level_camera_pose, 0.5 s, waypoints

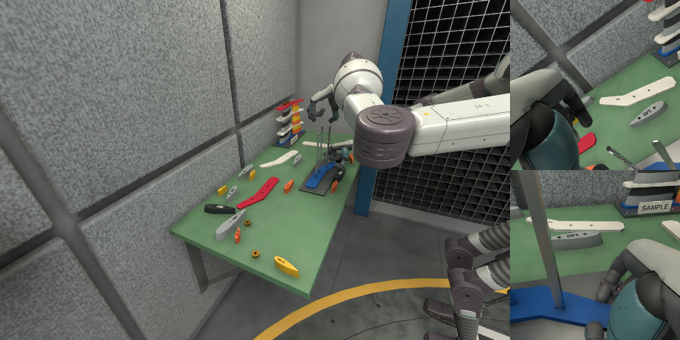R 362 609 1076, -43 86 -28, -55 -1 83, 16, tips 24 32 134, 26 82 135, 8 55 79. L 273 330 993, 2 100 -1, 85 -2 -53, 35, tips 23 -20 140, 23 -97 143, 8 -54 93. Base. Camera 1422, -4 49 87, 100 8 0
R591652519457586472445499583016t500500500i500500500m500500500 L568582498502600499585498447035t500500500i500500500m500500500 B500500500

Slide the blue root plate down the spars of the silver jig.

R591652519457586472445499583001t501506497i501493498 L568582498502600499585498447036
